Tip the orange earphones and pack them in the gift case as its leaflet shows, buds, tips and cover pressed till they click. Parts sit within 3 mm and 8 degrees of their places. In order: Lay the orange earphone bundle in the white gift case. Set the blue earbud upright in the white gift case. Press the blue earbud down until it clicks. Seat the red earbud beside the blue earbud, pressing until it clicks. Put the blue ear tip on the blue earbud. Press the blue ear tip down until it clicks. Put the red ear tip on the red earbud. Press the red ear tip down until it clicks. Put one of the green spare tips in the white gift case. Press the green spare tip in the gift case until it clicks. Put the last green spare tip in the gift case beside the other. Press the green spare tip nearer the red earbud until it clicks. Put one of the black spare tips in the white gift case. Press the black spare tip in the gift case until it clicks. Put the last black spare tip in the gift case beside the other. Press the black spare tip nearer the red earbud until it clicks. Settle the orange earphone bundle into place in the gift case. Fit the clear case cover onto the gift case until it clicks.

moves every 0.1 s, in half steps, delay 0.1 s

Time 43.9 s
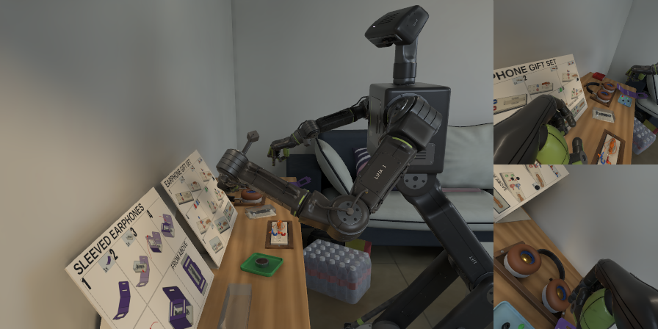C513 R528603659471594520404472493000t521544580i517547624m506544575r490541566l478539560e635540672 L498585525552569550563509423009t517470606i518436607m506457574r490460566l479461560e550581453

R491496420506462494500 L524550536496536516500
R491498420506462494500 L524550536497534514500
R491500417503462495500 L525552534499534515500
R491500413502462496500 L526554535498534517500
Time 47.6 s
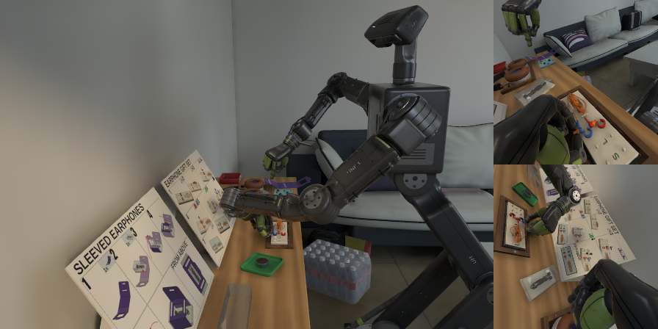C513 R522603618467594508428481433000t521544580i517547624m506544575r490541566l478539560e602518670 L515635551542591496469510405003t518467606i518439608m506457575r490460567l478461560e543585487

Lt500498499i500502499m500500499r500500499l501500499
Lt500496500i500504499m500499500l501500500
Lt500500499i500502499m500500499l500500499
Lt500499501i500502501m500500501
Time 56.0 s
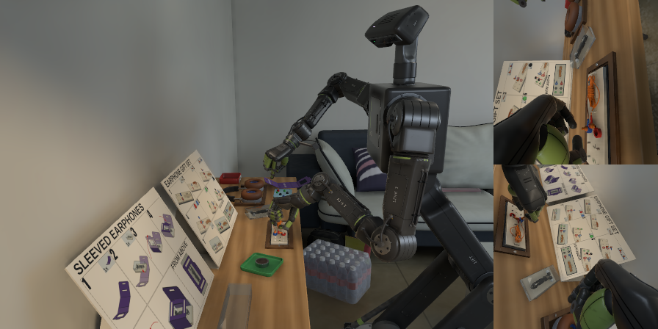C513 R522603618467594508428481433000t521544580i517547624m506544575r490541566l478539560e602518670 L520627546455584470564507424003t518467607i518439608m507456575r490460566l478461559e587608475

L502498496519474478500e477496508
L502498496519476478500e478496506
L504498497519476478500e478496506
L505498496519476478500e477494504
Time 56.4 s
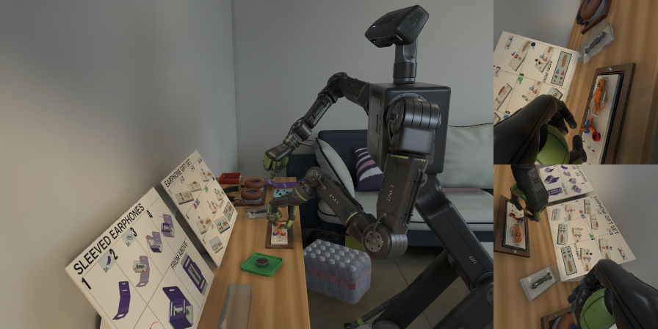C513 R522603618467594508428481433000t521544580i517547624m506544575r490541566l478539560e602518670 L521628546475594476579505438003t518467607i518439608m507456575r490460566l478461559e582607476

L502498496519474478500e477494504
L502500496517474477500e478494502
L502500496517476477500e481494501
L502500496519476478500e491498504
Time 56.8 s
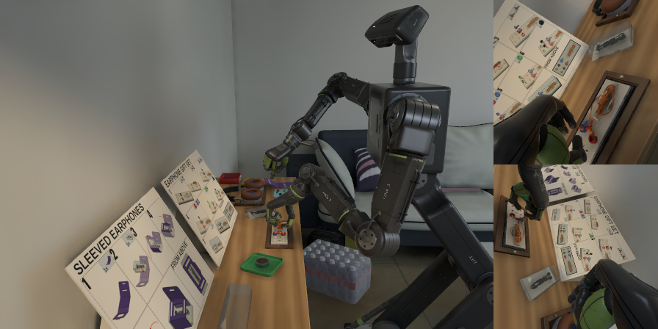C513 R522603618467594508428481433000t521544580i517547624m506544575r490541566l478539560e602518670 L522628546495599486589498455003t518467607i518439608m507456575r490460566l478461559e578606477

L502500496519476478500e488496498
L502500496518476480500e488496498
L500498496511484488500
hold
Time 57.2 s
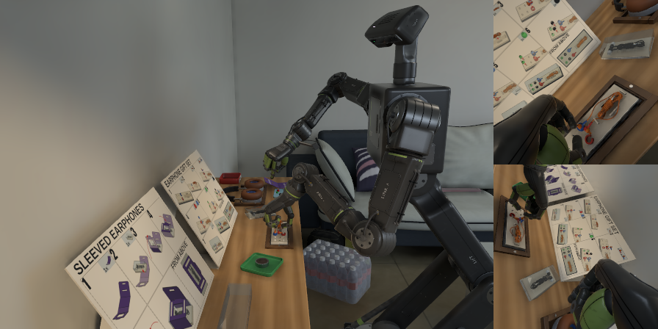C513 R522603618468594508428481433000t521544580i517547624m506544575r490541566l478539560e602518670 L523629546510600499595490469003t518467607i518439608m507456575r490460566l478461559e576606476

hold
hold
L500504500500500500500
L499510502
L502512501500498500500
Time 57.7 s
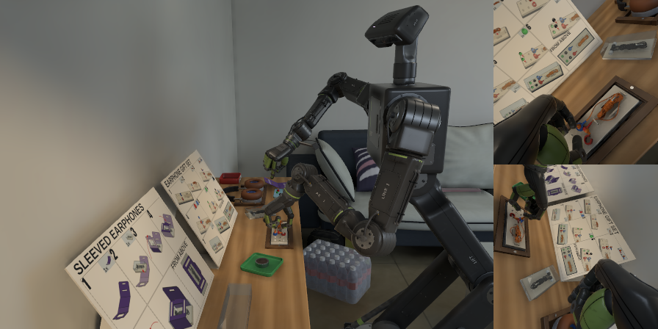C513 R522603618467594508428481433000t521544580i517547624m506544575r490541566l478539560e602518670 L523630546510599499595490469003t518467607i518439608m507456575r490460566l478461559e577606477

L503510499500496500500
L501508498500496500500
L503512499
L504512497500498500500
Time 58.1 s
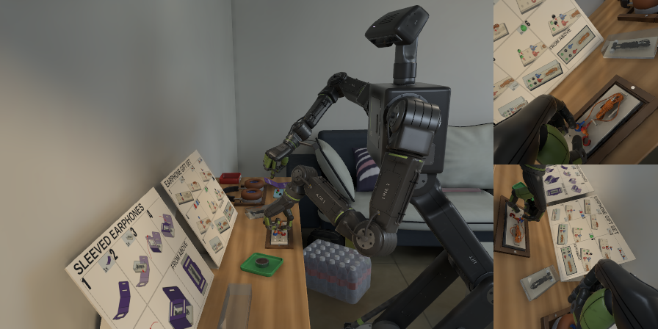C513 R523603618467594508428481433000t521544580i517547624m506544575r490541566l478539560e602518670 L522631546510600499595491472003t518467607i518441606m507456575r490460566l478461559e578606477

hold
Li499498503
Li499497504
hold
Li499496504
hold
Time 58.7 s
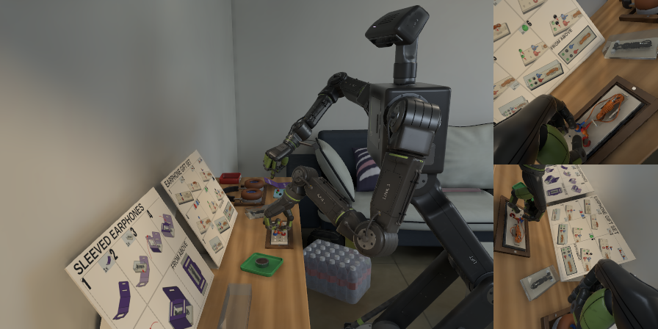C513 R523603618467594508428481433000t521544580i517547624m506544575r490541566l478539560e602518670 L522631546509600500596491472002t518466607i518441606m507456575r490460566l478461559e578606477

L504512497i499496504
L504514497
L505514496i499495505
L505516496
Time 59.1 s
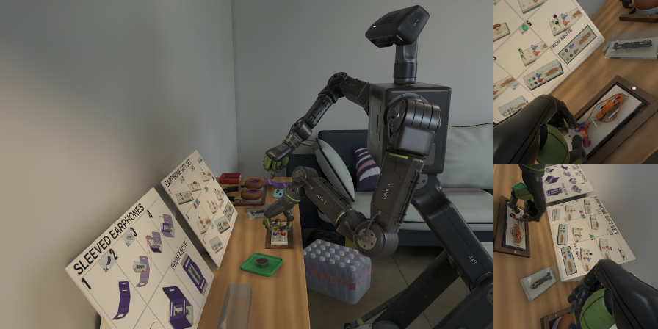C513 R523603618467594508428481433000t521544580i517547624m506544575r490541566l478539560e602518670 L522631546509600500596492472002t518466607i518441606m507456575r490460566l478461559e578606477

Li499494505
hold
Li498493506
hold
Li498492506
hold
L505514496i498491506
L505508496
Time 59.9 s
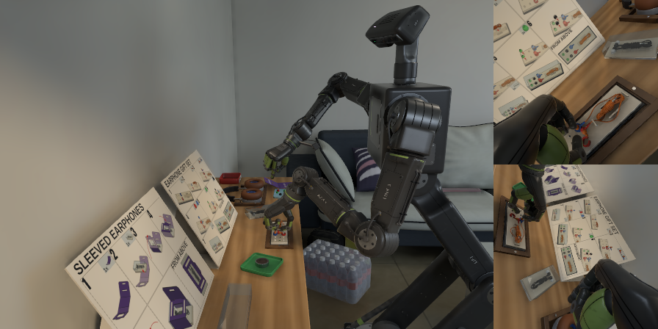C513 R523603618467594508428481433000t521544580i517547624m506544575r490541566l478539560e602518670 L522631546508600500596492472002t518466607i518441607m507456575r490460566l478461559e578606477

L504500497i498491506
L504494497e488496500
L504492500e484494496
L511494504e485494494
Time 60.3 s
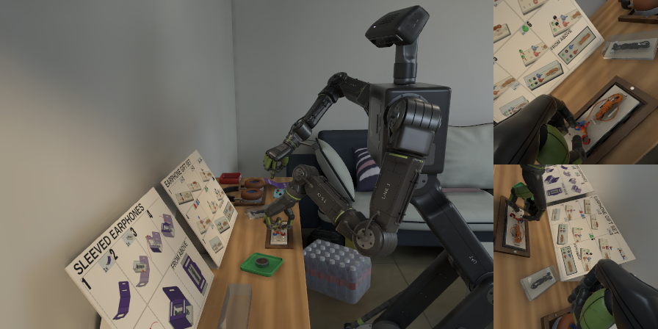C513 R523603618467594508428481433000t521544580i517547624m506544575r490541566l478539560e602518670 L523630547510600499596491472006t518466607i517435612m507456575r490460566l478461559e576606477

L518498505i500498501e491496495
L514498503i500501499e496498498
Li501503498
Li501505497
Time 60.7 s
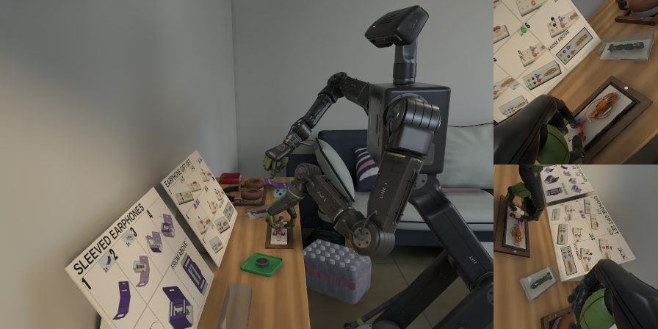C513 R522603618467594508428481433000t521544580i517547624m506544575r490541566l478539560e602517670 L525630548510600499596490472006t518467607i517434611m507456575r490460566l478461559e575605476

Li501505497
hold
hold
L499500497500514500500i500501499
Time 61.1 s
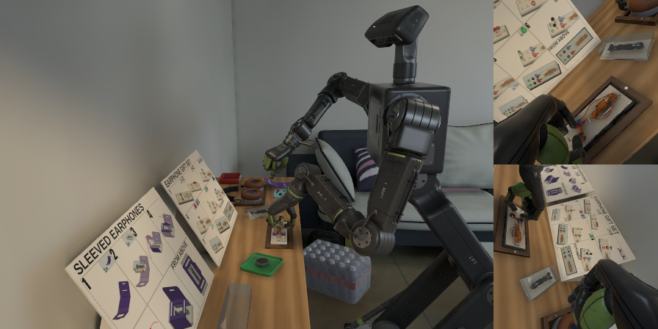C513 R522603618467594508428481433000t521544580i517547624m506544575r490541566l478539560e602518670 L525630548510599499596490472004t518466607i518439609m507456575r490460566l478461559e575605476

L499502497499530502500
L497502494499534502500
L498502495499534502500
L498500495499534502500
